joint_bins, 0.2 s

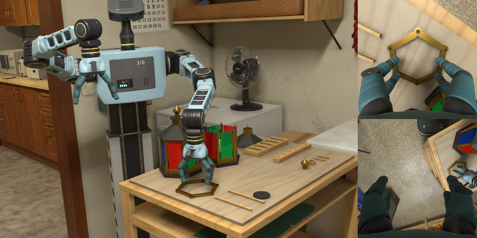R joints 116 39 -97 78 -72 104 130, 524 -220 373, 0 0 -100, 0 100 0, 112, tips 19 -66 131, 19 66 131, -19 66 131, -19 -66 131. L joints 79 7 -100 42 -89 75 -92, 598 96 56, 0 1 -100, -60 -80 -1, 71, tips 19 44 131, 19 -44 131, -19 -44 131, -19 44 131. Torso joints 757. Base. Camera 1903 -381 616, -92 30 -24, 32 95 -6

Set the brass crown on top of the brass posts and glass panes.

128 128 128 128 128 128 128 255 128 128 128 128 128 128 128 128 128 128 128 128 128 130 128 131 128 128 129 162 128 128 128 128 128 128 128 128 128 128 128 128 128 128 128 128
